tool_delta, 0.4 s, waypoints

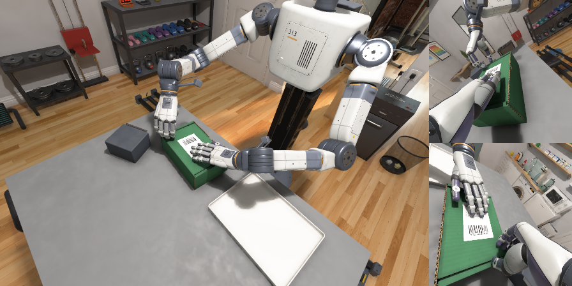R -120 558 567, -1 100 -3, -4 -3 -100, 24, tips 15 28 124, 21 66 125, 4 66 125, -13 67 121, -27 69 110. L 55 611 456, -18 97 17, 82 24 -51, 30, tips 55 -104 75, 27 -144 97, 3 -154 101, -18 -145 96, -40 -123 85. Base. Camera 655, 6 73 68, 100 -8 0

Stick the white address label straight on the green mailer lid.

R499500508500500500503t500497501i500499500m500499500r500500500l500500500 L490526496498501499497t501500500i500500500m500506506r500502502l500500500 B500500500
